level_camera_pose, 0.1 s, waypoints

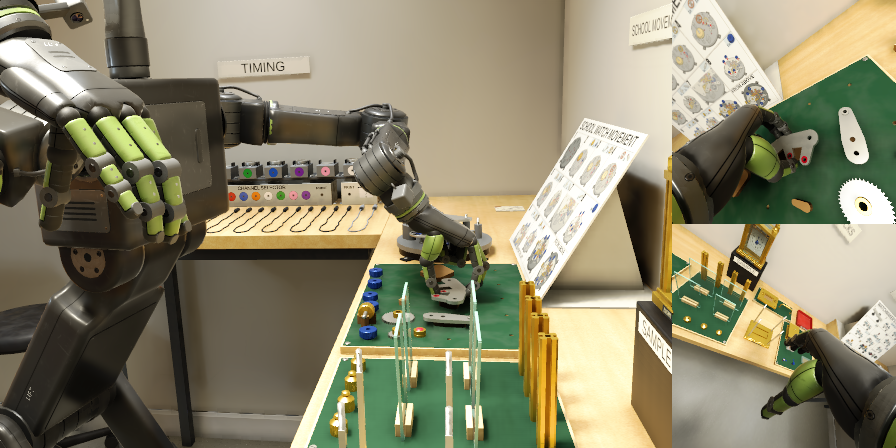R -178 90 471, 0 100 0, 93 0 -36, 96, tips 15 -12 123, 21 106 124, 4 106 125, -13 107 122, -28 104 102. L 169 321 946, 2 100 0, -100 2 -5, 37, tips 15 -20 124, 25 -70 125, 6 -75 125, -10 -40 59, -21 -40 53. Base. Camera 344, -1 21 98, 100 5 0
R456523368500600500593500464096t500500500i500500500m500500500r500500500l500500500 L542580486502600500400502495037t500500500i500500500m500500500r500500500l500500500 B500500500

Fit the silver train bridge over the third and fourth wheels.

L542578486502600500400502494023t503465488i497519494m500518494r500499498l500499499
